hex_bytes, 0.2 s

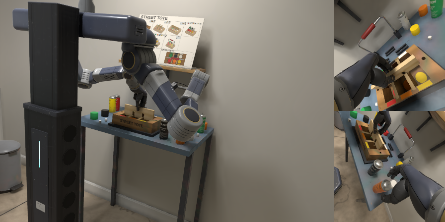R 107 326 1153, 0 100 0, -25 0 97, 60, tips 15 9 124, 24 84 126, 6 85 125, -10 40 66, -22 39 60. L -116 348 1351, -6 100 3, -46 0 -89, 6, tips 16 -34 124, 24 -55 125, 4 -54 125, -10 -44 56, -22 -42 51. Base. Camera 460, 3 25 97, 99 -11 0

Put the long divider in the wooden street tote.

8008008008008008006038008008008008008008008008008008008008008008008007FA82C800800800FFF8008008008008008008017DA81A800800800800800800800800800
